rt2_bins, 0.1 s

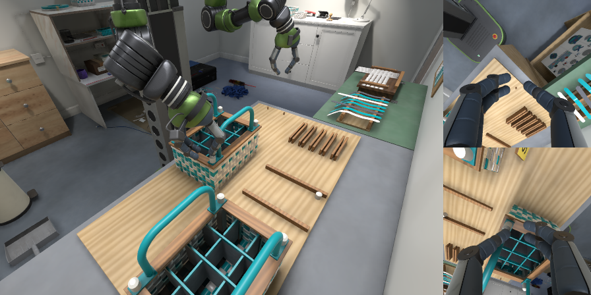R 474 -350 946, 6 16 -99, -86 -49 -13, 22, tips 0 -20 144, 12 19 147, -12 19 147. L 396 202 960, 0 0 -100, 75 66 0, 21, tips 0 19 146, 12 -19 146, -12 -18 146. Base. Camera 758 -616 1273, -50 59 -64, 77 63 -3

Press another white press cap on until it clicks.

0 128 128 127 128 128 128 212 128 128 128 128 128 128 128 128 128 128 128 128 128 128 128 213 128 128 128 128 128 128 128 128 128 128 128 128
